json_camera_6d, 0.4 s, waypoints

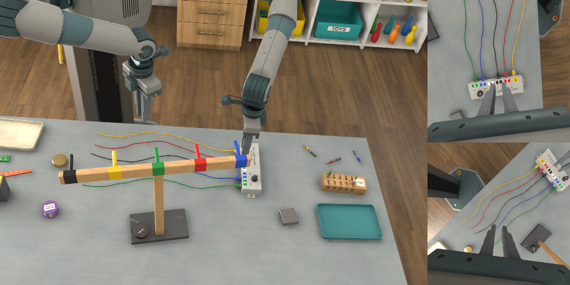R -213 -86 1398, -8 66 74, 62 62 -48, 18. L 103 18 1506, -8 66 74, 1 -74 67, 18. Camera 2022, 8 -66 -75
{"right": {"position": [-0.213, -0.086, 1.398], "rotation": [0.778, -0.425, 0.463, 0.623, 0.617, -0.480], "gripper": 0.018}, "left": {"position": [0.103, 0.018, 1.506], "rotation": [-0.997, -0.062, -0.047, 0.015, -0.745, 0.667], "gripper": 0.018}}

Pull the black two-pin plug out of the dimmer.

{"right": {"position": [-0.190, -0.035, 1.477], "rotation": [0.988, -0.049, 0.145, 0.133, 0.745, -0.653], "gripper": 0.018}, "left": {"position": [0.103, 0.019, 1.506], "rotation": [-0.997, -0.063, -0.048, 0.015, -0.746, 0.666], "gripper": 0.018}}
